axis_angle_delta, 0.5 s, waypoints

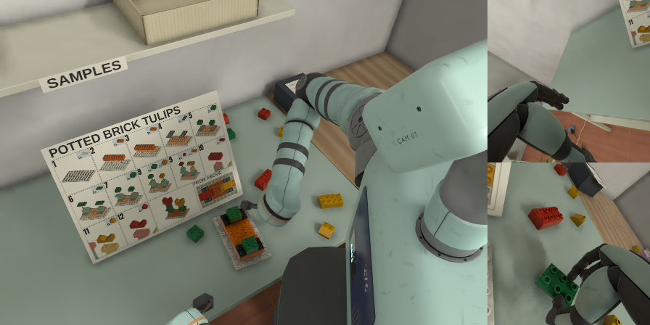R 182 -325 785, 0 0 -100, -29 -96 0, 17, tips 15 18 92, 14 57 92, 5 38 53. L 386 123 986, 0 0 -100, -100 0 0, 81, tips 13 10 103, 18 -89 104, 3 -90 105. Base. Camera 226 253 1630, 7 -66 -75, -99 -16 4

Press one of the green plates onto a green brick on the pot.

right position: 2.8 0.7 3.4; rotation: 0.06 -0.20 -0.98 12.5; gripper: 0.2; thumb: 0.0 1.4 -0.6; index: 0.3 -1.6 -0.8; middle: 0.0 0.0 0.0
left position: 0.0 0.0 0.0; rotation: 0.06 1.00 -0.03 0.1
